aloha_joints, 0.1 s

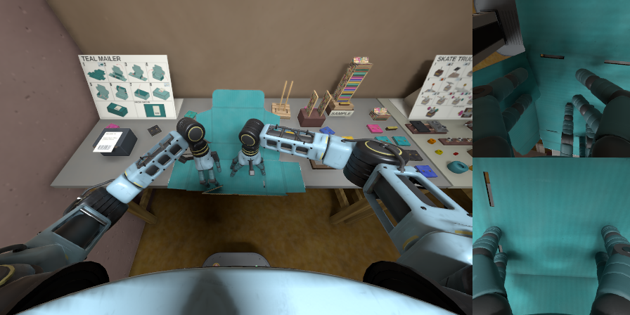R joints 69 21 -89 85 71 -82 -28, 469 -49 834, 0 0 -100, -5 100 0, 112, tips 18 -66 131, 19 66 131, -19 66 131, -19 -66 131. L joints 38 26 -46 96 62 -103 -131, 421 89 860, -19 -21 -96, 98 -4 -19, 55, tips 19 36 131, 19 -35 131, -19 -33 131, -19 36 131. Torso joints 717. Base. Head 0 54. Camera 123 0 1407, 58 0 -81, 0 -100 0
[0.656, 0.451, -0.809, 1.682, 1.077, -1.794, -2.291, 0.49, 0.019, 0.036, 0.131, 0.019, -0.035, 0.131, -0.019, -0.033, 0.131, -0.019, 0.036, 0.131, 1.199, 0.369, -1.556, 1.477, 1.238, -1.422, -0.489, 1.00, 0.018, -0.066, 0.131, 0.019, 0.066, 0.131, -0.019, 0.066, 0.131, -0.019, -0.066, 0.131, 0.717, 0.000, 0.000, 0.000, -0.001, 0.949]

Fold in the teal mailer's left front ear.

[0.711, 0.557, -0.762, 1.747, 1.192, -1.792, -2.304, 0.49, 0.019, 0.036, 0.131, 0.019, -0.035, 0.131, -0.019, -0.036, 0.131, -0.019, 0.035, 0.130, 1.188, 0.365, -1.566, 1.462, 1.227, -1.407, -0.497, 0.90, 0.019, -0.063, 0.132, 0.019, 0.060, 0.133, -0.019, 0.061, 0.133, -0.019, -0.062, 0.133, 0.717, 0.000, 0.000, 0.000, -0.002, 0.949]
